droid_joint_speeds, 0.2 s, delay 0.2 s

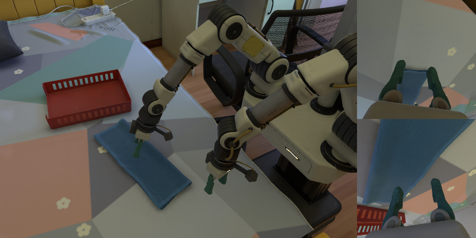R joints 4 41 -3 101 4 18 21, 546 -232 94, 34 -4 -94, 47 87 13, 58. L joints -5 22 16 117 -16 37 -44, 423 57 156, 11 3 -99, 97 21 11, 45. Torso joints 383. Camera 780 434 874, -37 -63 -68, -87 49 3

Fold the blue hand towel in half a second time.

[-0.84, -0.04, -0.37, 0.33, -0.40, -0.35, -0.05, 0.20, 0.41, -0.50, 0.04, 0.46, 0.42, 0.13, -0.66, 0.38, 0.000]
